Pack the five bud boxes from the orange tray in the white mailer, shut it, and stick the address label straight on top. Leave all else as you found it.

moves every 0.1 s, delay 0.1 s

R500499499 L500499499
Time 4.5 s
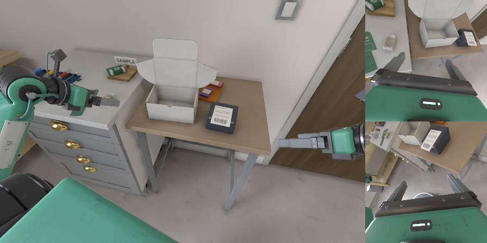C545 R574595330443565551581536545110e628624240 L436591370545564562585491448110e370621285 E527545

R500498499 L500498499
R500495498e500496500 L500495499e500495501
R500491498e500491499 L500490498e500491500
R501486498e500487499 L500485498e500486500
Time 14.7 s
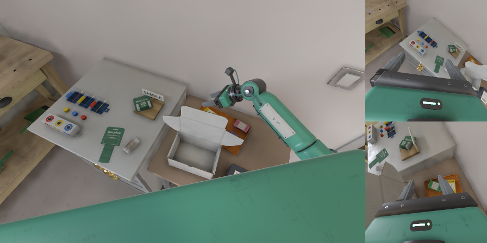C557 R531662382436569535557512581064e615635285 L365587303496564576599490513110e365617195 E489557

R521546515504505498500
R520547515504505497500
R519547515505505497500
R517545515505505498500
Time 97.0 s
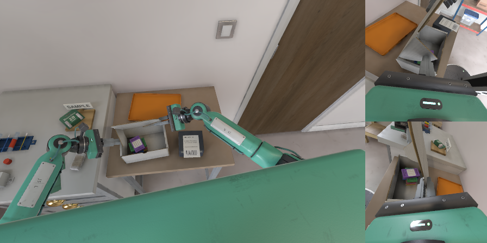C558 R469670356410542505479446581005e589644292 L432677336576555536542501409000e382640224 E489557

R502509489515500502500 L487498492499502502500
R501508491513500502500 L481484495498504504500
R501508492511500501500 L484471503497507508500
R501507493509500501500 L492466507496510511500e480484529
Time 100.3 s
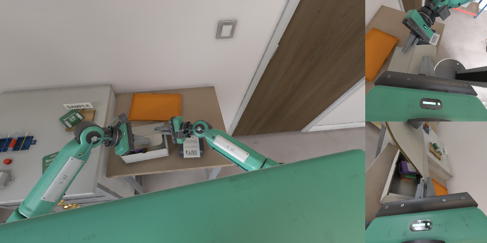C557 R470675351408535517482423561005e591647282 L468659328569567526527509404000e385642234 E489557

L500530497511499500500
L499530504513498501500e510506478
R500499499 L498529510514498502500
L498526516515497503500
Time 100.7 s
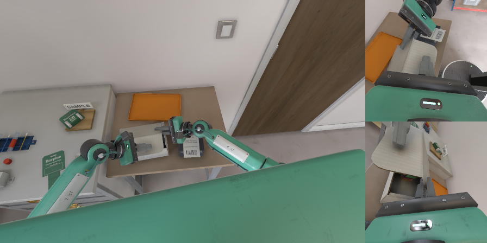C557 R470675351408535517482423561005e591647282 L467671329568561540529527408000e388644224 E489557

R500499498499500501500 L497522521515497503500
R501502496503500501500 L497517517511497503500
R501505494508500502500 L498514510507498502500
R501509492513500503500 L500509502
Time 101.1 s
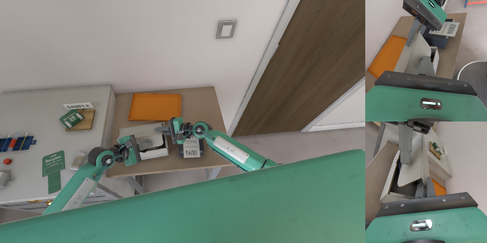C558 R470676351408533520483419556005e591648280 L466678335564556552531543415000e391645222 E489557

R501510491514499503500 L501503495499500501500
R502510492512499502500 L502488489497500500500
R502508495508500501500 L500475489496499498500
R501505496 L491471503492497497500
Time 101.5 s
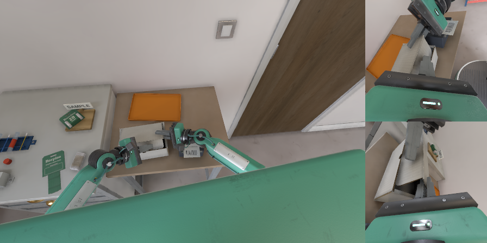C557 R470679349406525525487410541005e589650273 L466675332565557551532540414000e391645220 E489557

R501502498501500499500 L484476517487495496500
L480488527485495494500
R501502500 L479500528485496493500e499499531
L481508525487497493500
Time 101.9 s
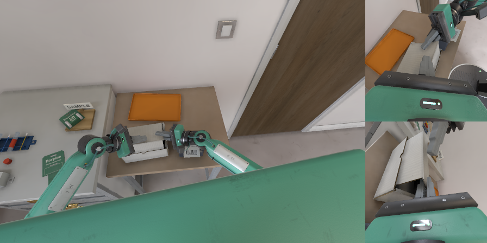C557 R470680348406525525487409540005e589651273 L458670342566562543540519410000e388644232 E489557

L485513519490498494500
L491514510493499496500
L497512503
L501507499499499499500
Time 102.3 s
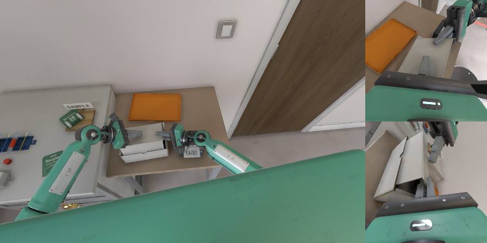C558 R471680348406525525487409540005e590651273 L454676347570562537542506410000e389644237 E489557

L501502499
L501500499500500500500
hold
R501501499499500499532
hold
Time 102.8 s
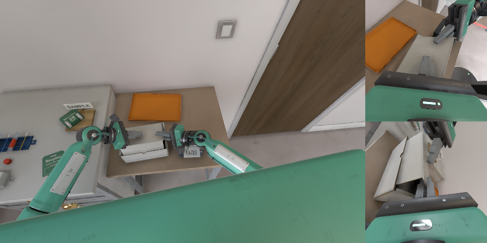C557 R471680348406525525486409540014e590650273 L454676347570561537543506410000e390644237 E489557

R501500500500500500500
hold
R501499499
R507499499
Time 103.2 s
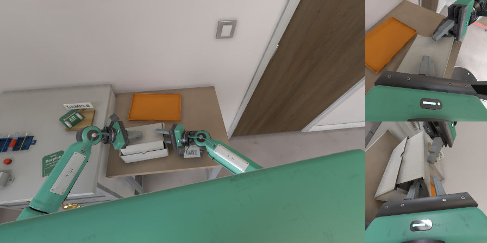C558 R471680348406525525486409540037e590650273 L454676347570561537543506410000e390644237 E489557

R515498499
R523495498
R529493496
R533491495501501500500
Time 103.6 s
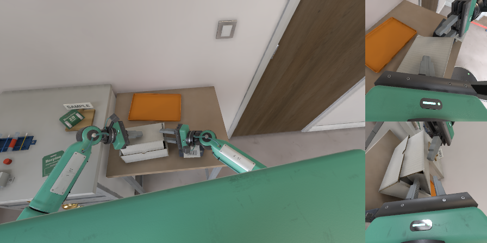C558 R479679347407526525486410540037e597649270 L454676347570561537543506410000e390644237 E489557

R531490494501503499500
R519493495e520491497
Re513492508
R502499499501500500493e510493511
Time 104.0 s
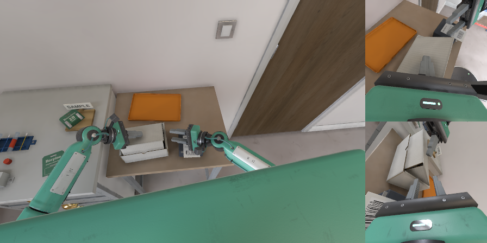C557 R488676346407526527486409540037e605645269 L454676347570561537543506410000e389644237 E488557

R512497489503505499500e517493492 L500501499
R522495476506511498500 L500503498
R525497466509514498500 L501506496
R522501462510514498500e518491455 L501508494500500501500
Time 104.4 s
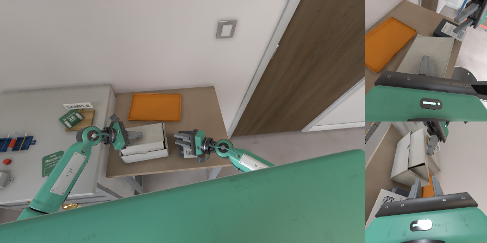C558 R495675338412526541489407534030e615640260 L454677346570561537543506410000e390644236 E489557

R520509462510514499500e519487471 L501510494
R521515466511514499500e521485488 L500510495
R525519471512513500500e518486497 L501511497
R530523477512513501500e512490497 L501510498
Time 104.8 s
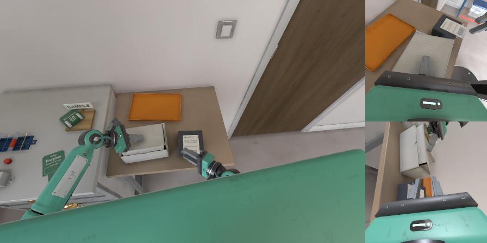C557 R505681324423519561493402520030e623635251 L454682345570562537543506410000e391645235 E489557

R533524483513512503500e505495497 L500509498
R533525489513511503500 L500509497
R525521496511509503500 L500509497
R515517501508506502500 L500508498
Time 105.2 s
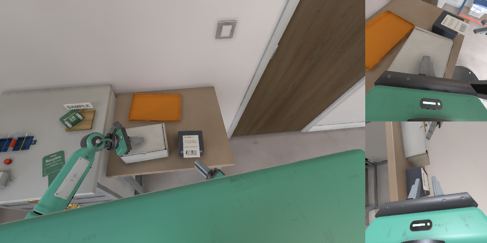C557 R517691319433503574499400504030e623635250 L454686344569562537543506410000e391645235 E489557

R507510502504504501500 L500506499
L500504499
hold
R500499500500500500500 L500504499
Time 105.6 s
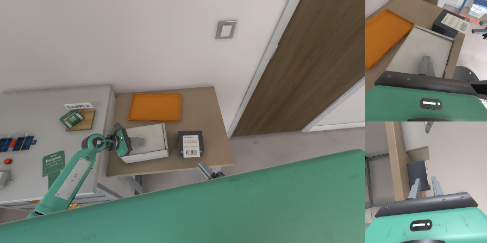C557 R519694319436500577500400500030e621636250 L454687344570561537543506410000e392645235 E489557

hold
hold
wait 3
R499500500
hold
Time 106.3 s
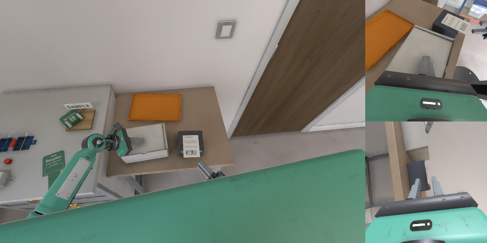C557 R519694320436500577500400500030e621636250 L454687345570561537543506410000e392645235 E489557

hold
hold
R492498508500500500489 L499491498497500499500
R485497516500500500486 L495479498495499498500
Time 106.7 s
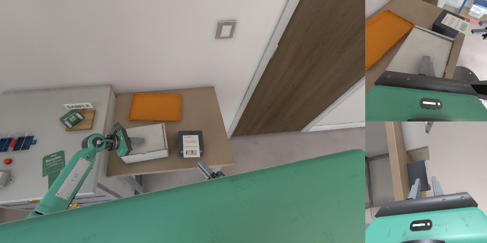C557 R518694321436500577500400500029e620637251 L454686344570561536543504410000e391645235 E489557

R483497519 L482473502496499499500
R485498516 L469477503e484490503
R488498513 L465481504e484491502
R491499510 L470486503
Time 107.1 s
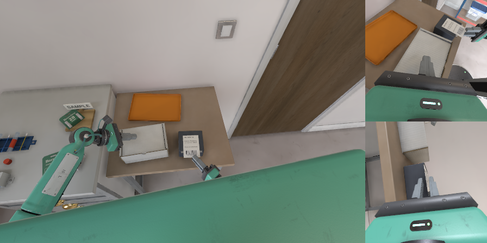C557 R512693328436500577500400500016e616640253 L444676345571562535544500410000e385641235 E489557

R495499505 L482491502
R498499501500500500497
hold
R501500499500500500487
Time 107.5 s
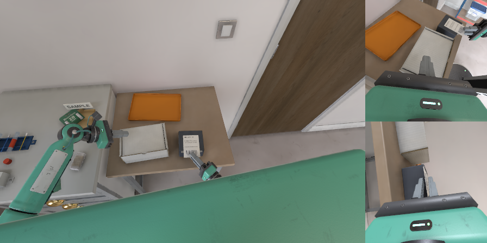C557 R510693330436500577500400500013e614641254 L439674346571562534544500410000e382639236 E489557

hold
hold
L500500499
hold
hold
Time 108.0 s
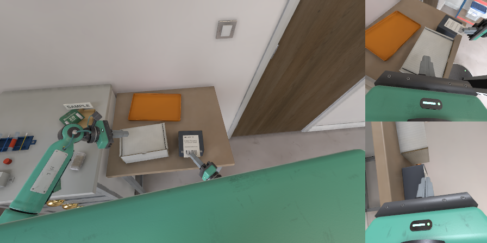C557 R510693330436500577500400500000e614641254 L439674346571562535544500410000e382640236 E489557

hold
R502496497
R503492495
R505482492
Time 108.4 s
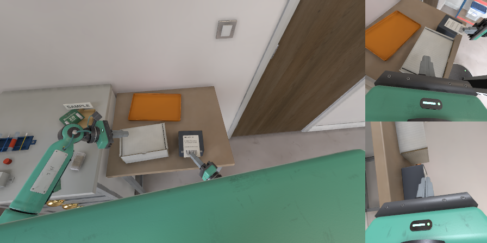C558 R511692329436500577500400500000e616640253 L439674346571562534544500410000e382639235 E489557

R504472493
R491466497500499500500
R475467502500498500500
R460474507501497500500
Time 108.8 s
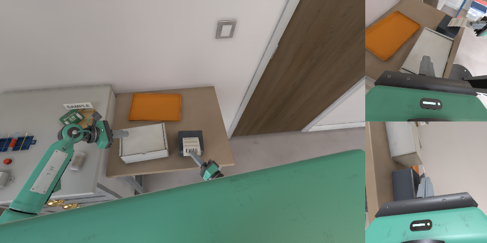C557 R507679328435501576500400500000e617639249 L439674346571562535544501410000e382640236 E488557

R450482509501496501500
R446488510500496501500
R446491510500496500500
R445494509500496499500
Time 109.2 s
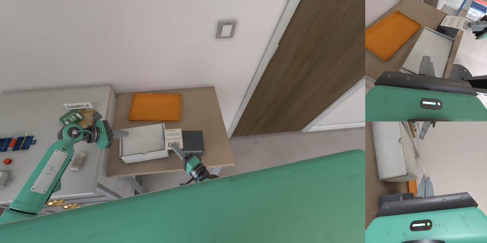C557 R485674332431500572500400500000e601648249 L439674346571562535544500410000e382639236 E489557

R446496510500496500500
R446500510500496500500
R449505510500497500500
R461510507500497500500
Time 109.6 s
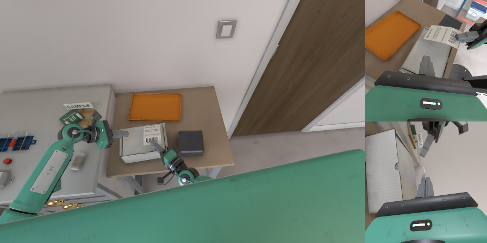C557 R461674337427500569500400500000e580655255 L439674346571562535544500410000e383640236 E489557

R476512504
R490508501
hold
R502499498500499500500
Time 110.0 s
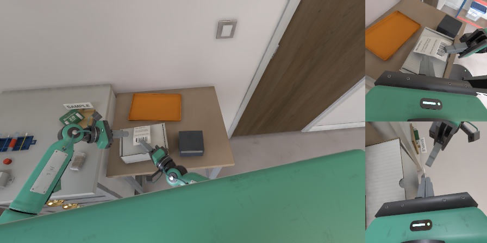C558 R455677338426500567500400500000e575656260 L439674346571562535544500410000e383639235 E489557

hold
hold
hold
hold
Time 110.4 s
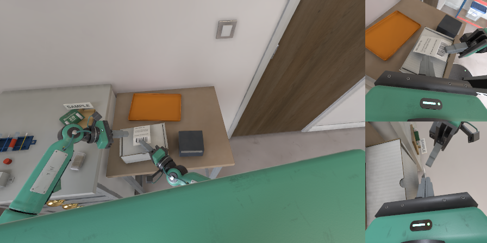C558 R455677338426500567500400500000e576655260 L439674346571562535544500410000e383639235 E489557

L502498499
R502499499
hold
hold
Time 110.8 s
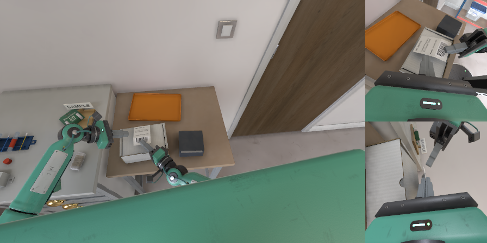C557 R455677338426500567500400500000e576655260 L439674346571562535544500410000e383640235 E489557

hold
R501503499 L510500507
R501507498500501500500 L519501515
R501511499 L526503521
R501511499 L527506521500500500500
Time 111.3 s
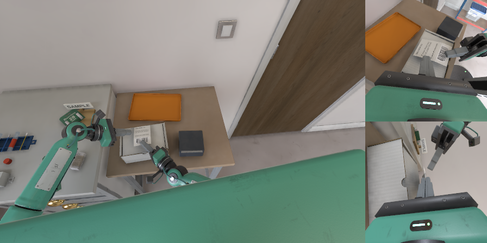C557 R455680338426500567500400500000e576655262 L444675350571562534544500410000e387641242 E489557

R501508499 L522512517
R501506498 L516517512
L509518505500500500500
L503514501
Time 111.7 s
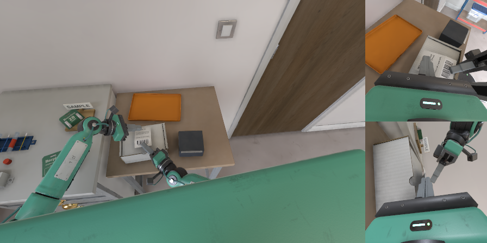C558 R455683337426500567500400500000e576655263 L453681357571562534543500410000e393644247 E489557

R500499499 L500511499
R500499499500500500512 L500509499
R500498500
R501496500 L501501500
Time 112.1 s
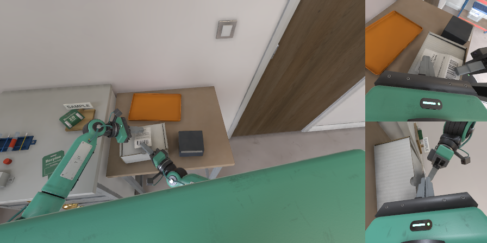C558 R455683338426500567500400500012e575655263 L453685357571561534543500410000e394644248 E489557

hold
hold
hold
R506498494 L500501499e504502500
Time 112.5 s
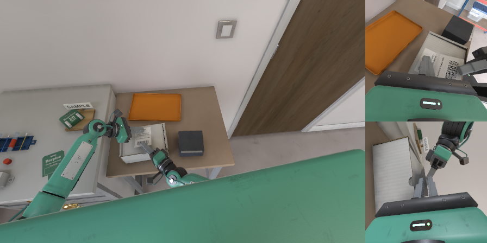C558 R455682338426500567500400500012e575655263 L453686358571561534544500410000e394644248 E489557

R512497488 L500502499
R520496481 L501502498
R526495476500501500508
R530495474
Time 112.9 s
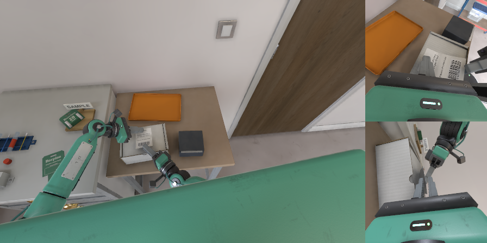C557 R461682332426500567500400500013e583654256 L453686358571561535544500410000e395645248 E489557

R530494473500500500513 L501501498
R527494475 L502496493
R524493477500500501513 L503491487
R522492478 L504492480
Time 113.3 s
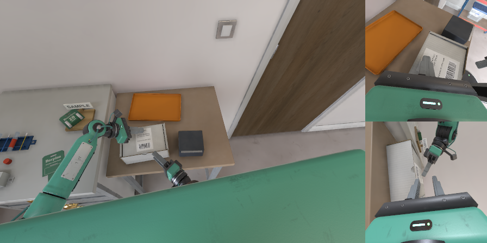C558 R472679321426501568500400500044e595651248 L453685356571561534544500410000e393645245 E489557

R522492479501500500514 L504499476
R522493480 L504507482
R521494481 L502511492
R517495484 L501508498
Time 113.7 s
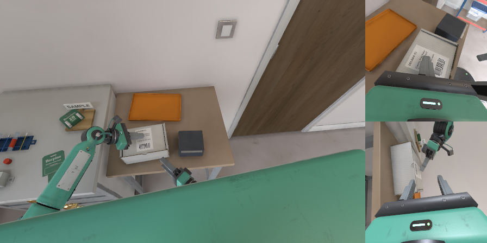C557 R482676313426500568499400500060e605646244 L454685349571562535544500410000e392645240 E489557

R512496489 L500502498
R506497494 L501496493
L502491487
R500499499 L503492481
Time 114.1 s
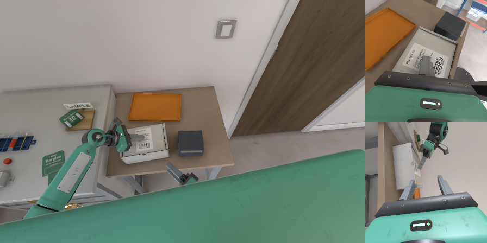C557 R486675309426500568500400500060e608644242 L454685347571561534544500410000e391645237 E488557

L504499476
L503507482e502502485
L502511491
L502508498
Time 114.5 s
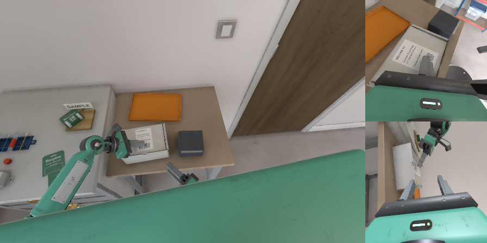C557 R486675309426500568500400500060e608644243 L456686339571562535544500410000e391645231 E489557

hold
hold
hold
hold
hold
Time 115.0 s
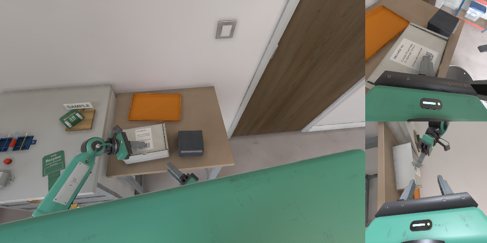C557 R486675309426500568500400500060e608644243 L456686340571561535544500410000e391645231 E489557

R500500499
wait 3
L498494497
L495484496499500501521
L489470495
L484463491500500500540
